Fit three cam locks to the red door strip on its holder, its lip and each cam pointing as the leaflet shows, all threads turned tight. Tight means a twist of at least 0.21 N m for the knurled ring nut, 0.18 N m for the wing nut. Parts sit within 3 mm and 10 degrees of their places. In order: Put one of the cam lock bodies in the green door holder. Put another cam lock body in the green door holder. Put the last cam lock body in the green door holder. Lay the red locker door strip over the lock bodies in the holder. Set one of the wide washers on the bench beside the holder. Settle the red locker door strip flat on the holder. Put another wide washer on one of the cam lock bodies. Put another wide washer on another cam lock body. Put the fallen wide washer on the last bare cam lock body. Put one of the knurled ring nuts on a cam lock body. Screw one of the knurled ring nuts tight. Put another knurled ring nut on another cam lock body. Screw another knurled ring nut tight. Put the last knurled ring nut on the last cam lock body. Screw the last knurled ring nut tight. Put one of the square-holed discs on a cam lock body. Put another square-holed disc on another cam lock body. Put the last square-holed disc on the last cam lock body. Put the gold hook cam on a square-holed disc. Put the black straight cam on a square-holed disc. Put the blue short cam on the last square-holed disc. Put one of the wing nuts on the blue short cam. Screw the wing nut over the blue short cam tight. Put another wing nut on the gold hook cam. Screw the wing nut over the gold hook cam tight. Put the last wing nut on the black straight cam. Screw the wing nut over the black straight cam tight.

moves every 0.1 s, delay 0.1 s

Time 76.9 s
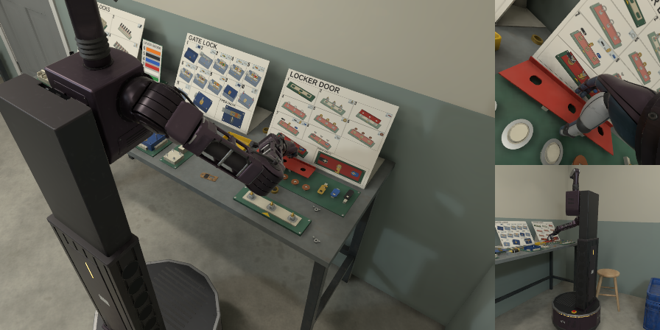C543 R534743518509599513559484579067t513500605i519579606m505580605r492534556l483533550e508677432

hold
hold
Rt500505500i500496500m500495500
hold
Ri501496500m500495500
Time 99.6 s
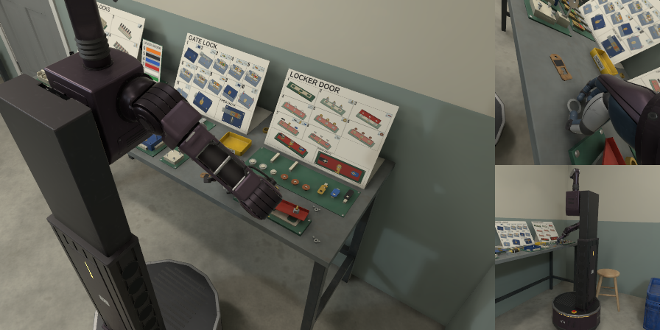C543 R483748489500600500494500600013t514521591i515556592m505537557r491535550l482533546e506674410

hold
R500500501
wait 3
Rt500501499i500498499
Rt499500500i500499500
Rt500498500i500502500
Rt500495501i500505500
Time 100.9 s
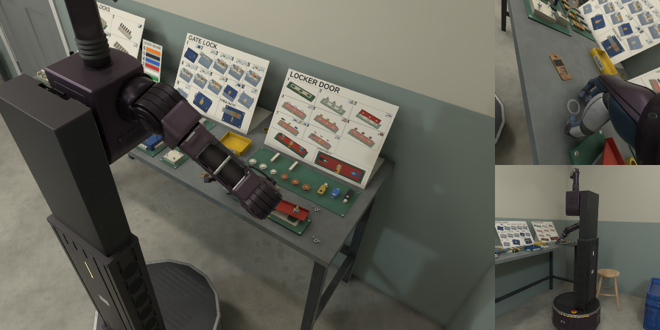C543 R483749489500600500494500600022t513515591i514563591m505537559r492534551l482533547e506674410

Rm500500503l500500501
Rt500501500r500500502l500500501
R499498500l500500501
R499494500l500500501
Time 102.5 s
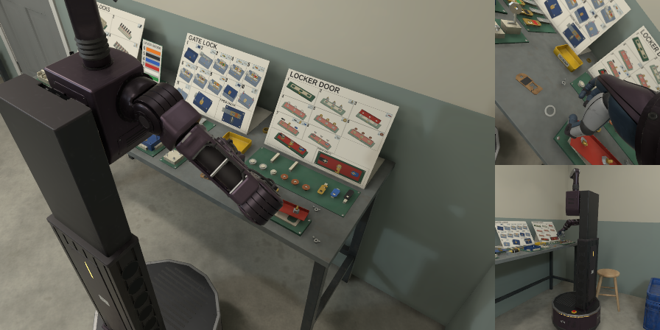C543 R485726486500600501536499593021t513516591i514563591m505536562r492534556l482533549e505671403

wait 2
Rt500499501i500501502m500500501
Rt501496507i500506509m500501510
Rt501487512i501516513m499510527
Rt500478511i503522510m499535539
Rt501478506i506518504m500546532
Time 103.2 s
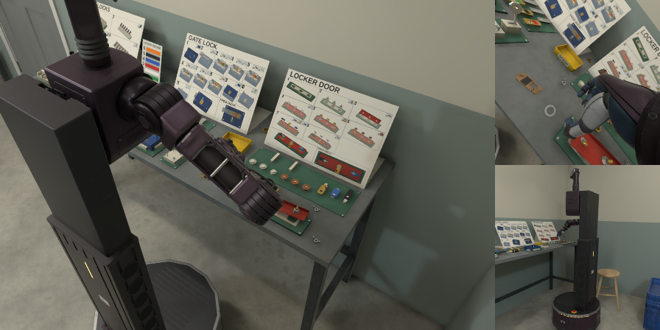C543 R485726486500600501536499593046t514504603i514580604m504546590r492534556l482533549e505671403

Rt499486501m501542515
Rt499494499m501524502
Rm501510499
Ri501500500
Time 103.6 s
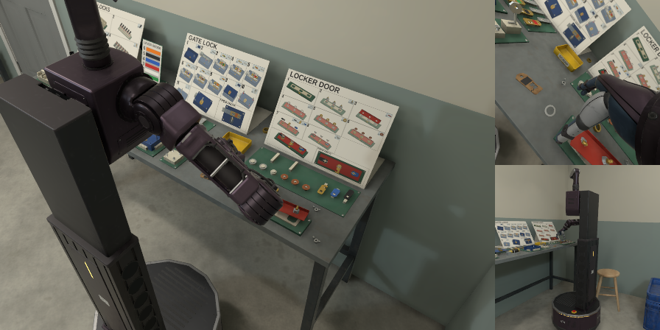C543 R485726486500600501536499593081t513490603i519589604m505588605r492534556l482533549e505671403

R501500499499501500500t499510501i501490501m500495500l501499501
R505500497t500509501
R512499493499501501500t500508501i500495500m500494500
R521500488498502502500i500498500m500495500
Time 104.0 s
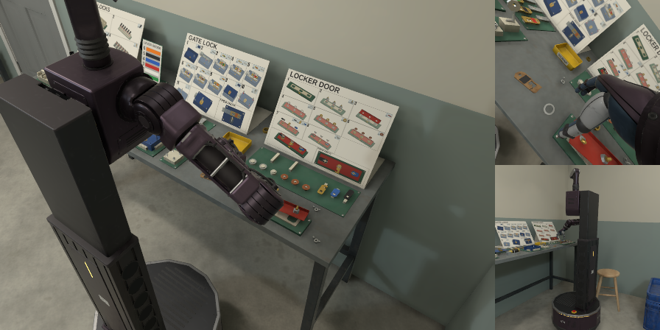C543 R487726484499600500537501593070t513498604i520580605m505583605r492534556l482532550e506668402

R531500483497503503500t500504500m500498500
R539500479496504504500t500508501i500496501m500497501r500500497l500500498
R544499476495504504500t500502500i500499500m500498500r500500499l500501500
R546499474494505504500t500497500i500501500r500500501
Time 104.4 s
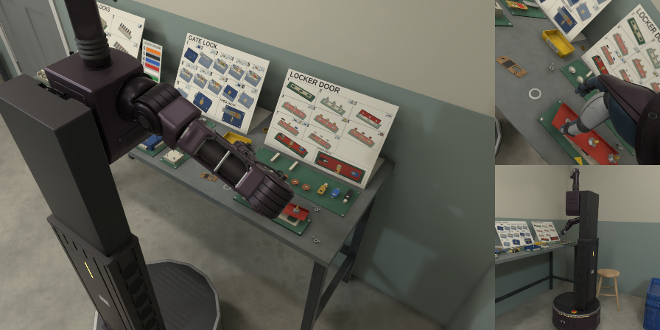C543 R502726476494600495541507591062t513504605i520577606m505580606r492534554l482533549e511655397

R545500475494505504500l500500501
R541501478495504504500r500500501
R531505483496503503500
R521512489497502502500
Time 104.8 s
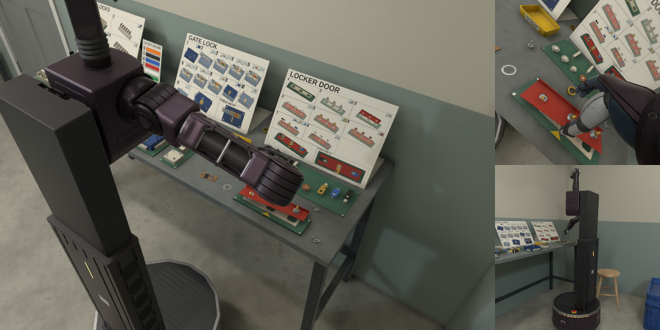C543 R518727466488599488546516588067t513500605i520579606m505579605r492534556l482533550e514643395

R511515494
R503512498499501500500
R500507499
hold
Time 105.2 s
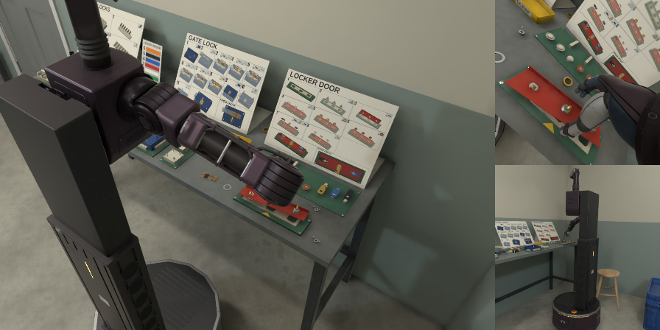C543 R521732464487598487547518587067t513499605i520579606m505579605r492534556l482533550e514646395

R499501501
hold
R499500501
hold
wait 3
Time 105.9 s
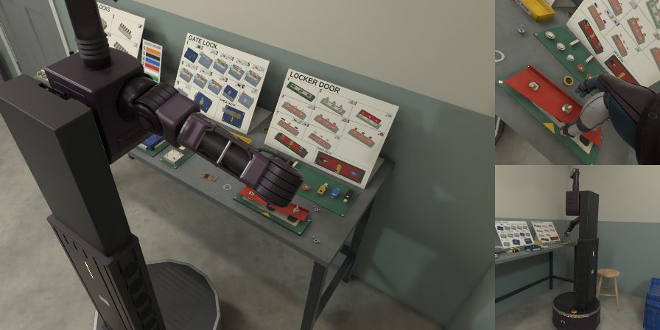C543 R521732465487598487547518587067t513499605i520579606m505579605r492534556l482533550e514646395

hold
R499502501
R500504501
R500508502501499500500
R501511503
R500514503501499500500
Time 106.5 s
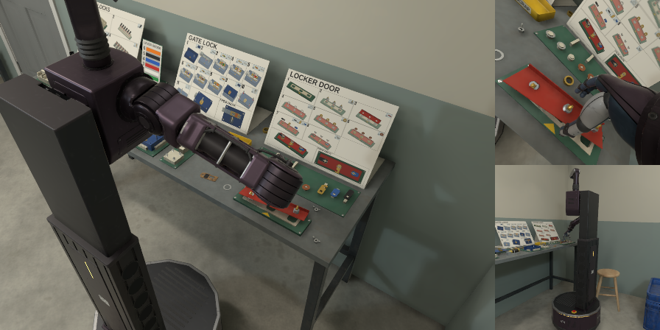C543 R521734465487598487546517587067t513499605i520579606m505579605r492534556l482533550e513649396

R499514501501499499500
R498512500
R498509499
R498505499500500500500
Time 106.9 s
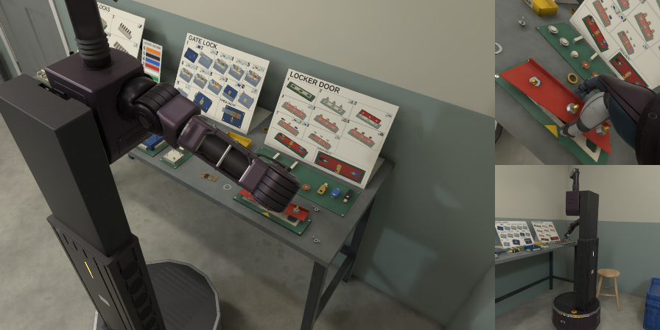C543 R521740465488599488545516588067t513499605i520579606m505579605r492534556l482533550e512652397

R498503499
R499502500
hold
hold
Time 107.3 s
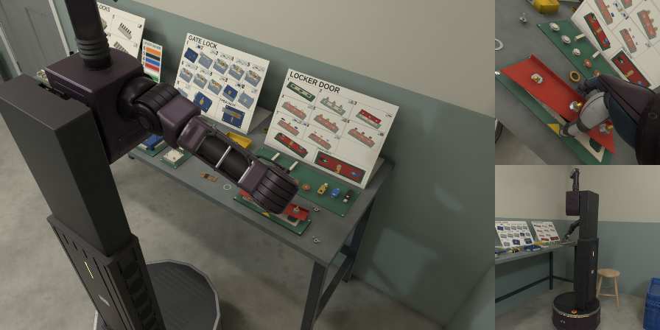C543 R521741465488599488545516588067t513499605i520579606m505579605r492534556l482533550e512653397

hold
Rt500503500i500497500m500495500
hold
Rt500503499m500495500
Rt500503499i500497499m500495500
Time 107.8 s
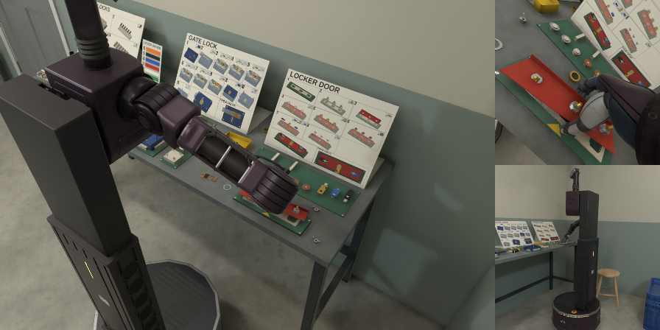C543 R521741465488599488545516588060t513502605i520577606m505575605r492534556l482533550e512653397

Rt500504500m500499500
Rt500506500i500496500m500501500
Rt500506500i500494500m500501500
Rt500505500i500498500
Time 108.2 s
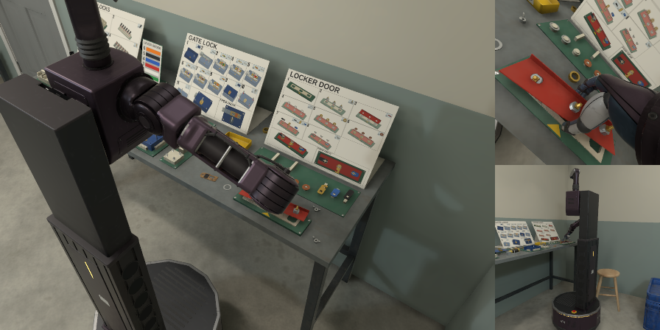C543 R521741465488599488545516588054t513507604i520573605m505575605r492534556l482533550e512653397

Rt500502500m500499500
Rt500506500i499496500m500496500r500500498l500500498
Rt500507500
Ri499494501m500496500r500500497l501500498
Rt500507500l501500498
Ri500494500r500500498
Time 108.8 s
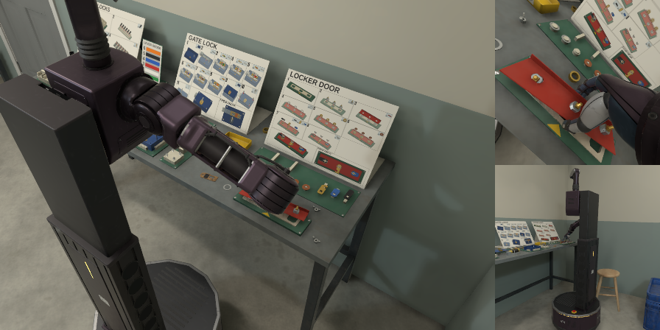C543 R521741465488599488545516588052t513509605i520573606m505574605r492534553l482533548e512653397

Rr500500498l500500498
Rr500500498l500500498
R499499500504501498500
R498498499507501496500m500496499r500501498l500501499
R498498498510502495500
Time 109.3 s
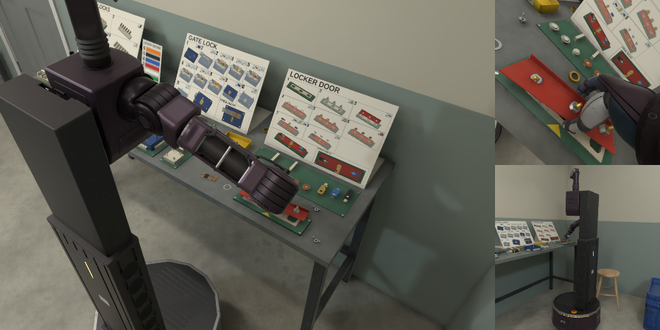C543 R521741465489599491546513588052t513509605i520573605m505573605r492534550l482533545e511653395

R498498498511502494500
R497498499511503494500
R497498498511503494500i500496500m500497500r500501499l500501499
R497499498510504495500e482511484
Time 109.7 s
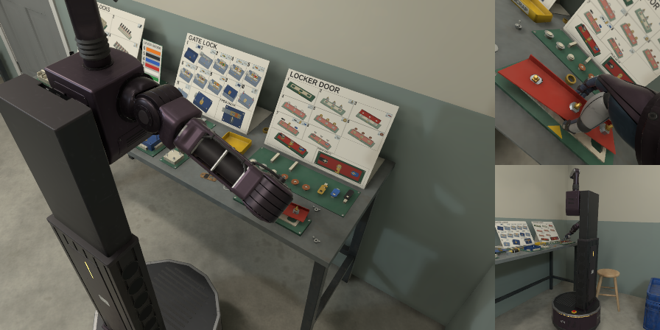C543 R520741465497600506549496587052t512508605i520572605m505573605r492535549l482534545e506656389

R497499497509504495500
R497499498507505495500
R497500497505505496500
R497500497504505497500t502508500
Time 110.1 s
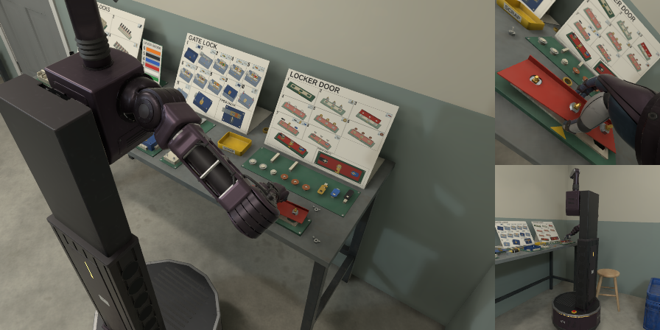C543 R520741464504598517554483583052t512508605i520572605m505573605r492535549l482535544e498661384

R498500497503505498500
R498500498501505499500
R498499498500504500500
R498499500
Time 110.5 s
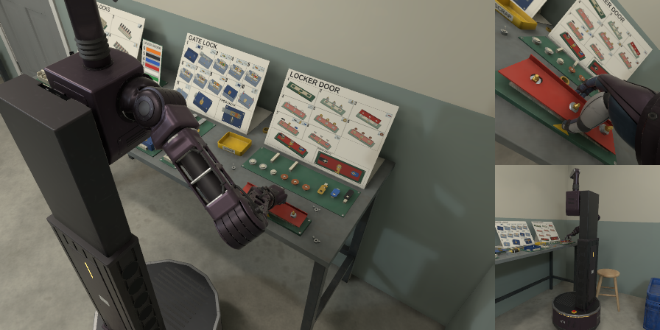C543 R519741462508598520559479578052t513508605i520573605m505573605r492535549l482535544e493663382

hold
hold
hold
R499500500
R498500499501500499500
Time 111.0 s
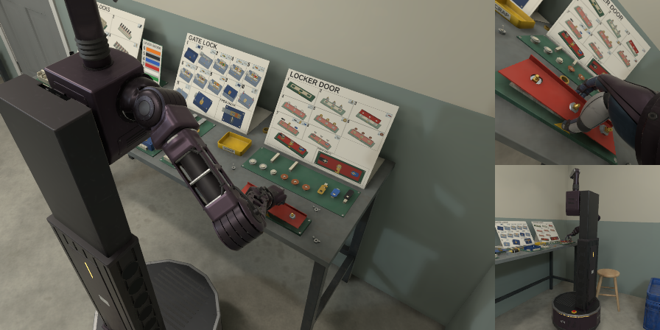C543 R519741462508598520560479578052t513508605i520572605m505573605r492535549l482535544e493664381

R498500498502500498500
R498500498502500498500
R499499499
R498499500500500499500
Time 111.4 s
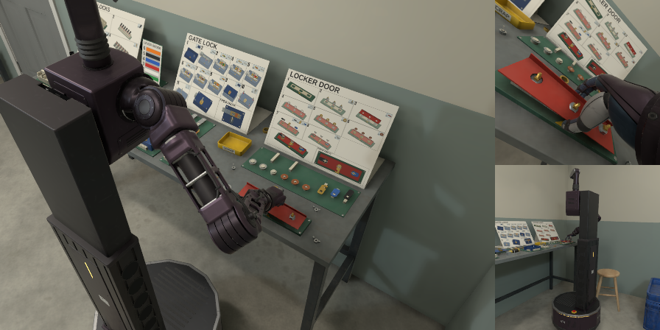C543 R519741461510597522559476577052t513509605i521573605m505573605r492535549l482535544e490665380

R498499500500500499500
R499500500500500499500
R499500500499500499500
R498500500499500499500
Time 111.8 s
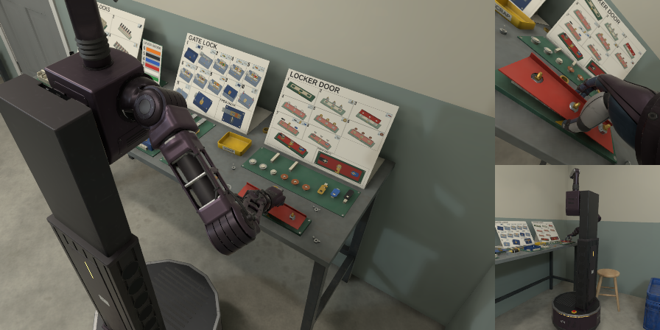C543 R518741461511597522559476577052t513509605i521573605m505574605r492535549l482535544e489666380

R498499500499500499500t501507499i499494500
R499499500
R500499500499500499500
R500500501498500500500
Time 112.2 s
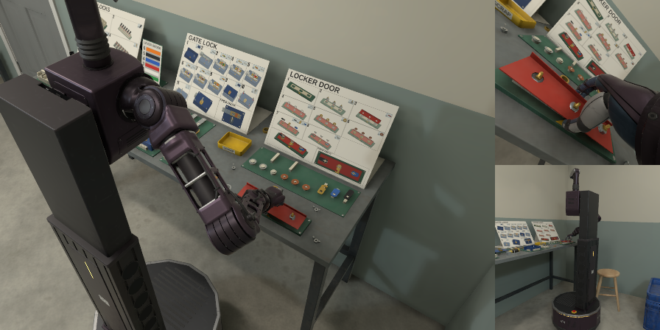C543 R518741461512597521558476578052t513509604i520573605m505574606r492535549l482535544e489665380

R500500502497500501500
R500499503497501501500
R501499503497501501500
R500499503497500501500
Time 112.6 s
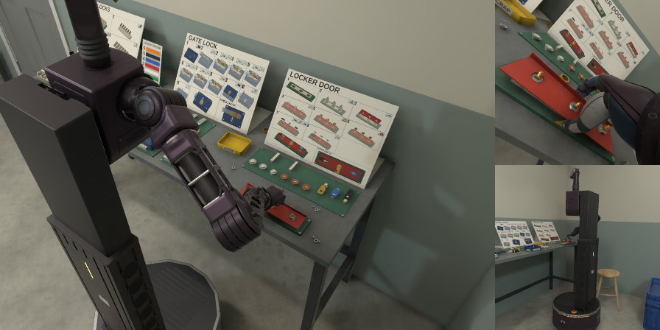C543 R519741462511598517559480578051t513509604i520573605m505574606r492535549l482535544e492664382

R500499502497500501500
hold
hold
hold
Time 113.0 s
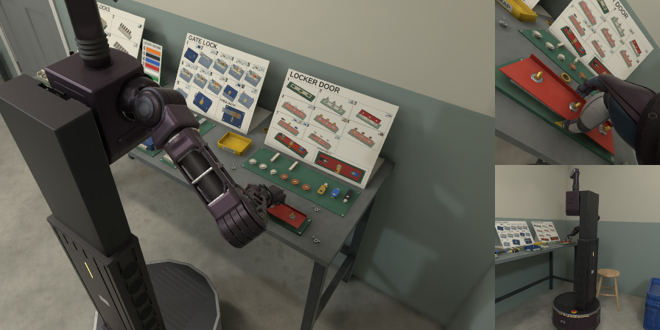C543 R519741462510598514559483578051t514509604i520573605m505573605r492535549l482535544e494663383

R499499501500500498500t500504500i500497500m500498500
R499499501500499496500t501500500i500500501m500499500
Rt500498500i500502500m500502500
Rt500496500i500504500m500505500
Rt499490500i500508500m500509500r500500502l500500501
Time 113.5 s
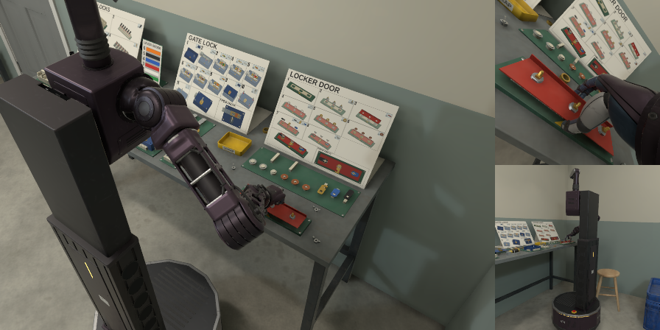C543 R519741462513598515558481579055t514507604i520574606m505574606r492535549l482535544e493664382

Rt499490500i500506500m500506500r500500503
Rt499494500l501498503
Rr499500503
Rl500499502
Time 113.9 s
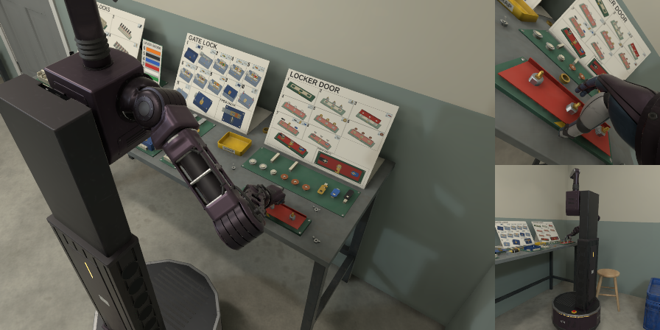C543 R519741462513598515558480579071t513497604i520581606m505581606r492535551l482534546e493664382

Rl500500501
Rr500500502l500500501
Rl500500501
Rl500500501
R499497501r500499501l500500501
R499492501l500500501
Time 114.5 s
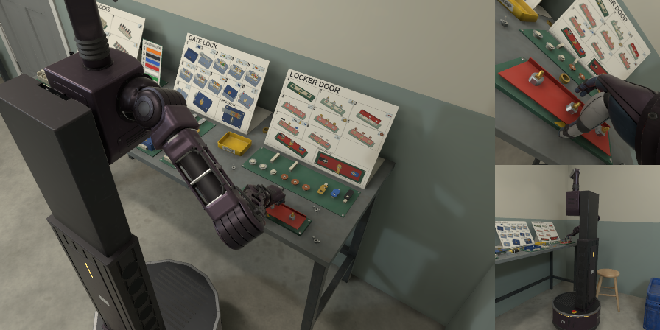C543 R519741462513598515558481579071t513497605i520581606m505581606r491535555l482533549e493664382

R500484501499499500500l500500501e512483499
R500476501499498500500e518473499
R500470509497491501500
R498468520493481503500
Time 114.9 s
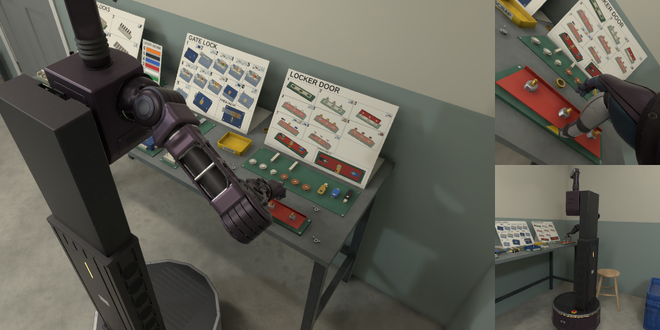C543 R519731464511599513551483584071t513497605i520581606m505581606r491534555l482533550e500655383

R499474529490475504500
R500486533490474504500e525488527
R500494533492477504500e514507524
R498497531495481504500
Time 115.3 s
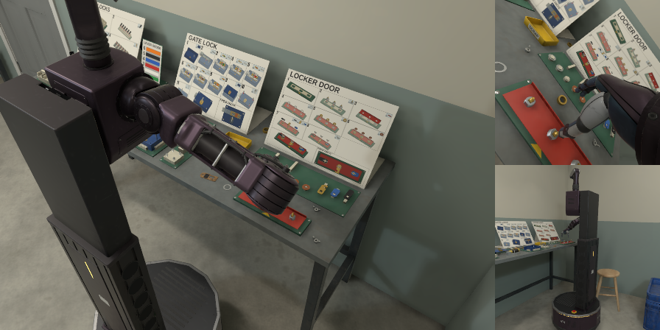C543 R519726474504600503525496597071t513497605i520581606m505581606r491534555l482533550e512648393

R498498525497487503500
R498499516498492502500
R498500509499496502500
R498500504499498501500
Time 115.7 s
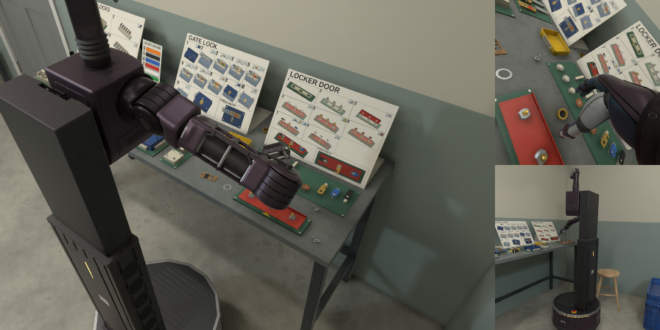C543 R518725481500600500512500599071t513497605i520581606m505581606r491534555l482533550e514651399

hold
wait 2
Ri499501500m500499500
Rt500498500i498503500m499486497
Rt500495499i495505499m499466484
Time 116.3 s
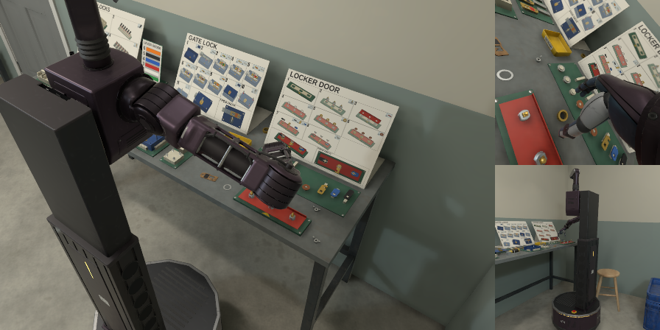C543 R518725482500600500511500599069t512496605i519583606m505573604r491534555l482533550e514652399

Rt500493499i494506498m499461469
Rt500494499i495505499m500472462
Ri498503499
Ri499501500
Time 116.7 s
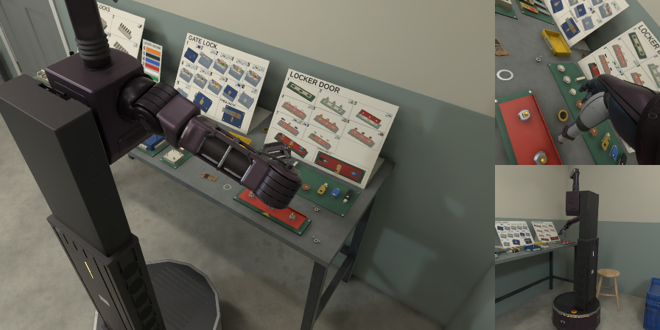C543 R518725482500600500511500599061t512490603i513589604m505537565r491534555l482533550e514652399

Rm501499496
hold
R499500503t500508501i499490499
R498501508t500511497i499489497
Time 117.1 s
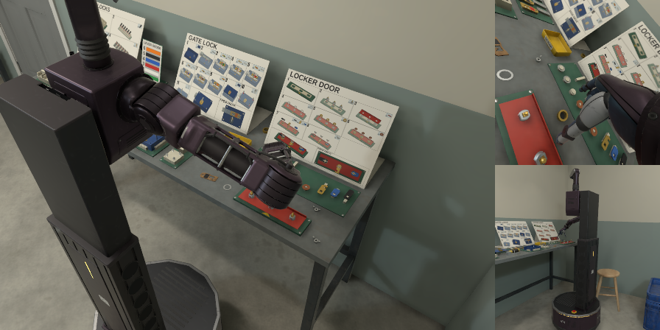C543 R518725482500600500511500599057t512491604i513586605m505537563r491534555l482533550e514652399

R497504516t500512494i500488492
R496507527t500512488i500489488
R494510538t501511489i501489490
R492512548t501512492i501490494
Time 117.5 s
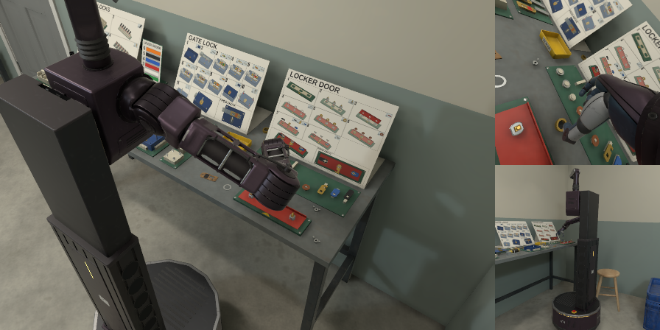C543 R517728491500600500511500599032t513508594i513568593m505537563r491534555l482533550e513661406

R492515551t500502499i501500500m500500499l501500500
R492517548t499500499i500497500
R494520536t500500499i500499500
R496523521t500505498i500495498m500500499r500500499
